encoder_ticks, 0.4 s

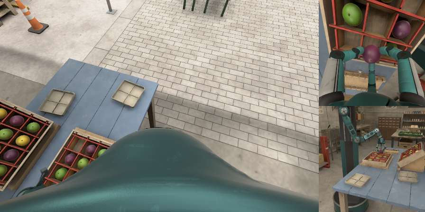R joints -102 16 102 -28 -89 -140, 46 424 101, 0 0 -100, -57 -82 0, 44, tips 0 -31 152, 26 15 152, -26 15 152. Torso joints 773. Base. Camera 95 -1 799, 47 -1 -88, -1 -100 0
892,2229,3212,1730,1040,451,44,0,-31,152,26,15,152,-26,15,152,773,0,0,2048

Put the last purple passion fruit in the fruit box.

892,2211,3162,1728,1101,485,29,0,-15,146,7,2,144,-7,4,144,773,0,0,2048
